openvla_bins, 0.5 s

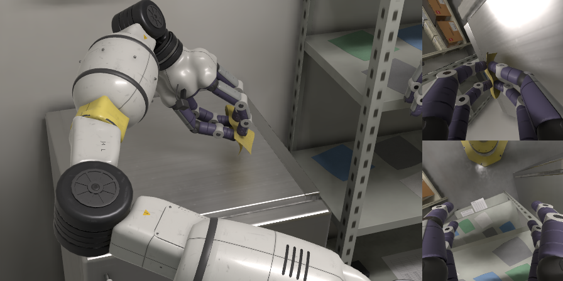R 571 -84 1499, -3 83 55, -100 -5 1, 202, tips 29 -117 235, 29 116 235, -29 116 235, -29 -116 235. L 47 -37 1566, 58 60 55, -81 40 42, 0, tips 29 0 232, 29 -26 233, -29 -10 235, -29 15 234. Camera 1768, 3 -83 -55

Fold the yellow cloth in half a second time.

128 128 128 128 128 128 255 128 128 128 128 128 128 128 128 128 128 128 128 130 130 126 121 125 114 0 128 128 128 128 128 128 128 128 128 128 128 128
